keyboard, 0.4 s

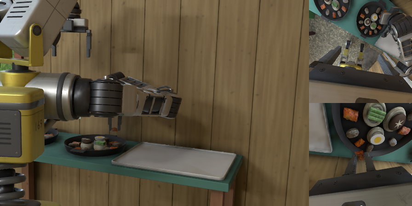R -150 346 1535, -5 93 36, -99 0 -12, 24. L -290 50 1370, 0 100 0, 100 0 -7, 110. Base. Camera 422, 1 16 99, 100 -3 0

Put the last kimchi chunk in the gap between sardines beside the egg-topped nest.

R> a70 f32 w21 q2 x1
